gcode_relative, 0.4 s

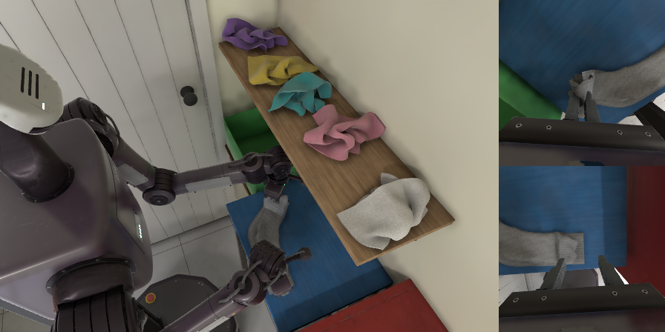R 408 -148 892, 18 0 -98, 0 -100 0, 56. L 522 108 876, 0 0 -100, -74 -67 0, 8. Base. Camera 261 -399 1800, 19 58 -79, 93 -37 -5

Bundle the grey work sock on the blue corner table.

T2 G91 G1 X-11.8 Y-8.1 Z8.7 A0.0 B0.0 C1.3 S7.3
